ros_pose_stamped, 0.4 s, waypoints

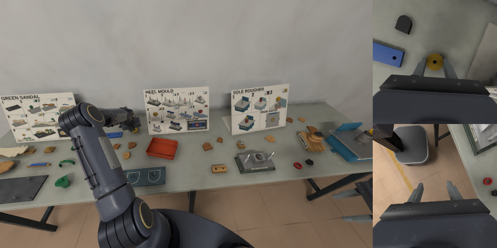R 332 -454 178, -1 34 -94, 100 3 0, 60. L 544 561 23, 30 23 -93, 62 -79 0, 43. Base. Camera 50 24 711, 67 21 -71, 30 -95 0
right_pose: {position: {x: 0.3322, y: -0.4539, z: 0.1778}, orientation: {x: -0.685, y: -0.707, z: -0.119, w: 0.125}}
right_gripper: {position: 0.0598}
left_pose: {position: {x: 0.5437, y: 0.5609, z: 0.0230}, orientation: {x: -0.928, y: -0.321, z: -0.180, w: 0.061}}
left_gripper: {position: 0.0428}
base: {forward: 0.0000, left: 0.0000, turn_left: 0.000}

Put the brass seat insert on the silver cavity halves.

right_pose: {position: {x: 0.3320, y: -0.4535, z: 0.1781}, orientation: {x: -0.685, y: -0.708, z: -0.119, w: 0.125}}
left_pose: {position: {x: 0.5442, y: 0.5141, z: 0.0754}, orientation: {x: -0.937, y: -0.294, z: -0.182, w: 0.056}}
left_gripper: {position: 0.0329}
base: {forward: 0.0000, left: -0.0002, turn_left: 0.000}
